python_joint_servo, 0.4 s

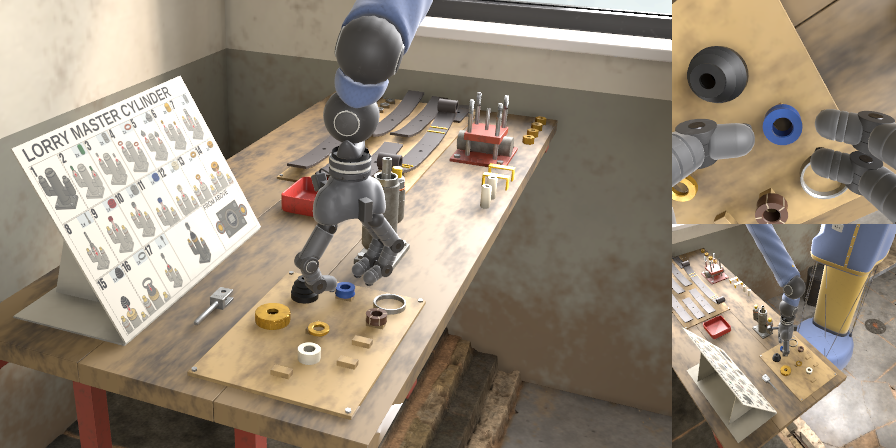R joints 107 13 -126 95 -58 14 -44, 781 -5 27, 0 -1 -100, -82 -57 1, 40, tips 0 -32 159, 15 30 160, -15 31 160. Torso joints 684. Base. Camera 775 1105 629, 2 -91 -41, -100 -3 2
arm.servo_j([1.866, 0.227, -2.200, 1.657, -1.006, 0.237, -0.767])
arm.gripper.move(0.040)
arm.move_thumb(0.000, -0.032, 0.159)
arm.move_index(0.015, 0.030, 0.160)
arm.move_middle(-0.015, 0.031, 0.160)
torso.move(0.684)
base.move(0.000, 0.000, 0.000)

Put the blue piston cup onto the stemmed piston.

arm.servo_j([1.848, 0.227, -2.207, 1.652, -0.998, 0.218, -0.771])
arm.move_thumb(0.000, -0.032, 0.158)
arm.move_index(0.015, 0.031, 0.160)
